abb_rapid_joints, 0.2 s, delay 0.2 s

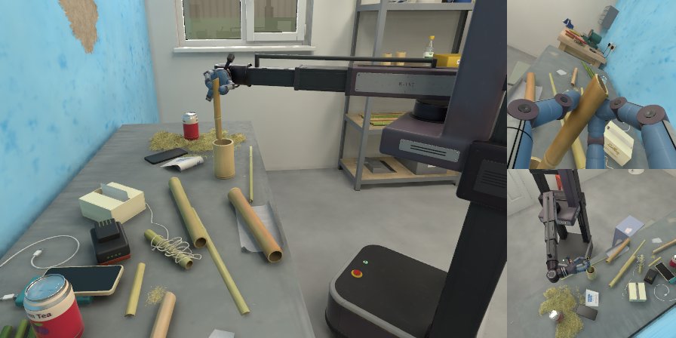R joints -24 154 154 88 -103 0, 585 499 1091, -61 79 -3, 79 61 -1, 12, tips 0 -21 147, 6 9 141, -5 9 141. Torso joints 619. Camera -164 1210 1295, 58 -70 -42, -77 -64 0
MoveAbsJ [-23.9,154.3,154.3,88.3,-103.5,0.5], vmax, fine, tool0;
g_MoveTo 12.2;
Set_thumb [0.0,-20.9,146.8];
Set_index [5.7,9.1,141.1];
Set_middle [-5.5,9.1,141.3];
Set_torso [618.5];

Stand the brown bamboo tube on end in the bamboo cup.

MoveAbsJ [-23.9,154.3,154.3,88.5,-103.4,0.5], vmax, fine, tool0;
g_MoveTo 0.0;
Set_thumb [0.0,3.7,133.5];
Set_index [-9.0,-4.6,129.5];
Set_middle [9.1,-5.3,129.7];
Set_torso [570.7];
